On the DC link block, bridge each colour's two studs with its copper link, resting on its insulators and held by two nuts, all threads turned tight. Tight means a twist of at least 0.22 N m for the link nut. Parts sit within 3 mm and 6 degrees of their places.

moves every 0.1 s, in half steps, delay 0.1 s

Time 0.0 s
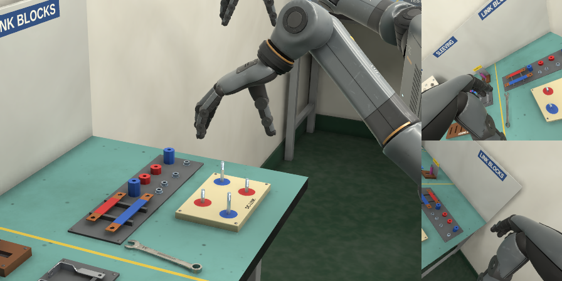C523 R528599661500600500400500509096t517487622i529606624m506607625r482607621e590595728 L517618536500600500600500491096t517513622i529394623m506393625r482393621e600624491

hold
R500496500 L500496500
R500484500e500484500 L500484500e500484500
R500470500e501468502 L500470500e500470500
R502458499e500458500 L502458499e500458500
R503448501e496456498 L503450501e497454499
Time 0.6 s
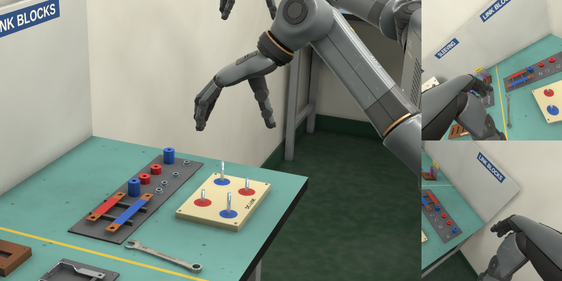C523 R528595661500600500400500509096t517487622i529606624m506607625r482607621e590592727 L517613536500600500600500491096t517513622i529394623m506393625r482393621e600621491

R500448500e496456498 L500448500e496452500
R500456500e500456500 L500456500e498456501
R500460500e501456502 L500458500e500458500
R500456500e500456500 L500456500e500456500
R500456500e500456500 L500456500e500456500
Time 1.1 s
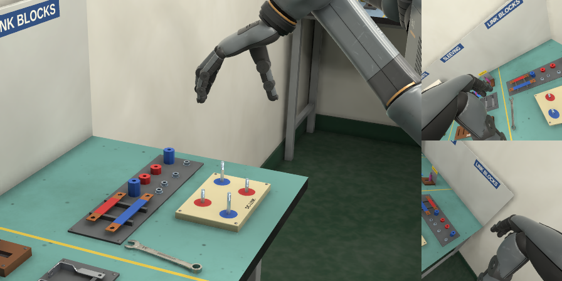C523 R528582661500600500400500509096t517487622i529606624m506607625r482607621e590580727 L517600536500600500600500491096t517513622i529394623m506393625r482393621e600608491

R500456500e500456500 L500456500e500456500
R500458500e501458502 L500458500e500456500
R500462500e501460502 L500462500e502460499
R500472500e504466502 L501472502e504468500
R500484500e504478502 L501484502e504480500
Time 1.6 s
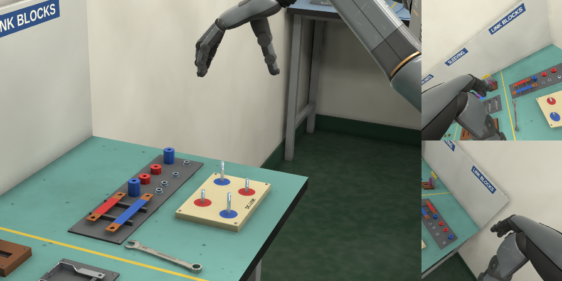C523 R528570661500600500400500509096t517487622i529606624m506607625r482607621e590566727 L517588536500600500600500491096t517513622i529394623m506393625r482393621e600595491

hold
R501500502
hold
hold
hold
Lm500503500
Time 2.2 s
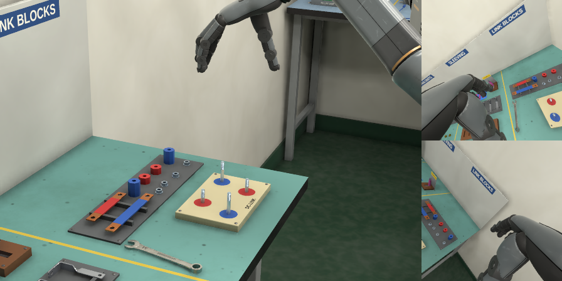C523 R528569661500600500400500509096t517487622i529606624m506607625r482607621e591565728 L517588536500600500600500491096t517513622i529394623m506393625r482393621e600594491

Lm500519498r501513502
Lm500547484r504545493
Li500501500m500557461r505561469
Lm500542455r503550451
Lm500518466r501524454
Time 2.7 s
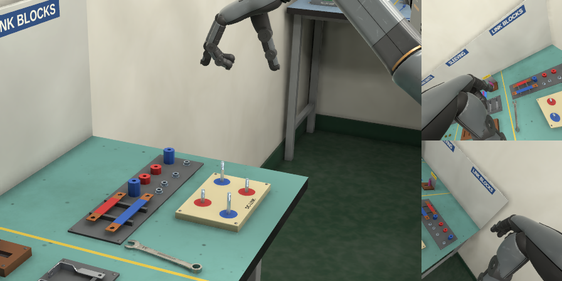C523 R528569661500600500400500509096t517487622i529606624m506607625r482607621e591565728 L517588536500600500600500491072t517513622i529395624m506453590r487454594e600594491

hold
hold
L493510507t500499500i500503501r500500496
L483522518500498500500t500494502i499512502
L472538530500496500500t500488502i499516499
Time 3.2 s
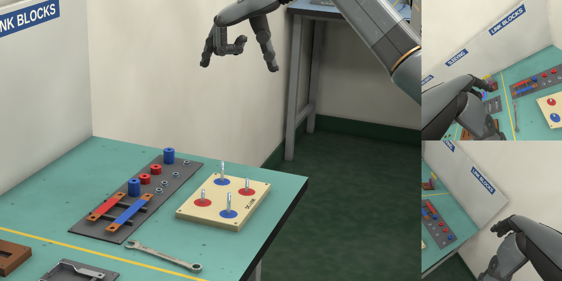C523 R529569661500600500400500509096t517487622i529606624m506607625r482607621e591565728 L516589537500600500600500491070t517513622i529397624m506457575r487460567e600594491

L462550541t500486501i499513497
L453562549500498500500t500489499i499511491
L447570555501496502500t500492495i499511486
L445576559t500489487i499511488
L443574560501498502500t500489485i499510492
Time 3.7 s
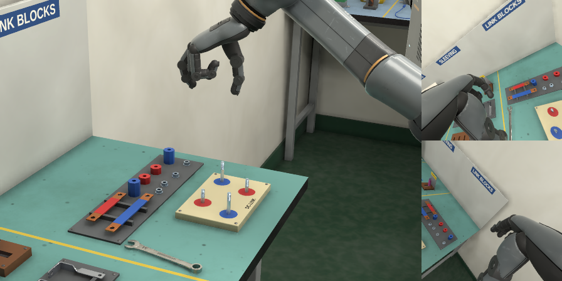C523 R528569661500600500400500509096t517487622i529606624m506607625r482607621e591565728 L503607551500600500600500495037t517493619i527422611m506457575r487460566e590596495

L443574560500498500500t500490488i499510498
L444576561500496500500t500490495i500505500
R500500500 L444576561t500492499i500502500
L445574559501498502500t500495499i499506498m500500498r500500499
L445574559501498502500t500501500i500502500m500499500r500500501
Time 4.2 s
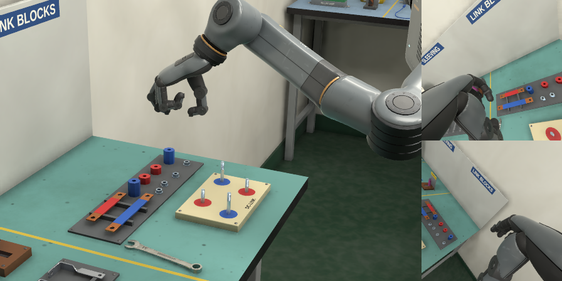C523 R528569661500600500400500509096t517487622i529606624m506607625r482607621e591565728 L489625566501600500600499497019t517479608i526430609m506457575r487460566e579604505

L445574559499496503500t500499499r500500501
L445574559t500498500i500499501m500500501r500500501
L443574560501498502500t501492498i500507497m500500498r500500498
L443576560501498502500t500499500i500499500m500501500r500500499
L448576557501496502500t500499500
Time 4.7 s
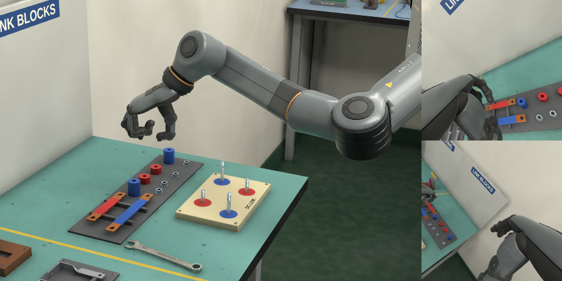C523 R528569661500600500400500509096t517487622i529606624m506607625r482607621e591565728 L472647583501600499600499499011t518474607i526436607m506456574r487460566e566612526

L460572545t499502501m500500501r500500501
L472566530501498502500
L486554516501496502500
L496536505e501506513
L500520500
